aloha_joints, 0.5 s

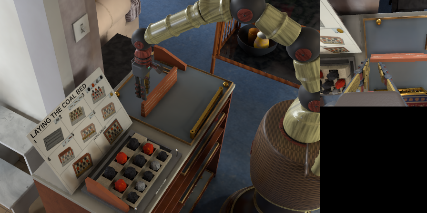R joints 1 25 27 75 1 53 13, 689 -8 152, -1 1 -100, -25 -97 -1, 28. Torso joints 219. Base. Camera 297 1135 1369, 18 -65 -73, -96 -28 1
[0.016, 0.444, 0.465, 1.301, 0.010, 0.932, 0.227, 0.22, 0.219, 0.000, 0.000, 0.000]

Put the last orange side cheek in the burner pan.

[0.206, 0.476, 0.451, 1.267, 0.000, 0.948, 0.043, 0.22, 0.219, 0.000, 0.000, 0.000]
